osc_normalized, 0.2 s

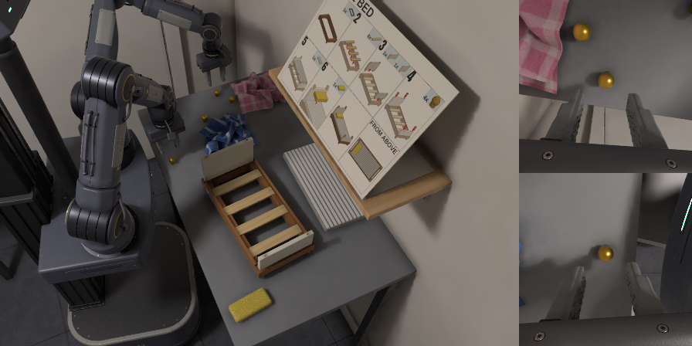R 243 133 838, 0 0 -100, -95 -31 0, 40. L 431 414 834, 1 -1 -100, -95 -31 0, 41. Base. Camera 320 -866 2019, 12 58 -81, 98 -20 1

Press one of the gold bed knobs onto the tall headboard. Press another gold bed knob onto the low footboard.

[0.001, 0.000, -0.008, -0.002, 0.009, -0.004, 0.28, 0.000, 0.000, 0.000, 0.000, 0.000, 0.000, 0.25, 0.000, 0.000, 0.000]
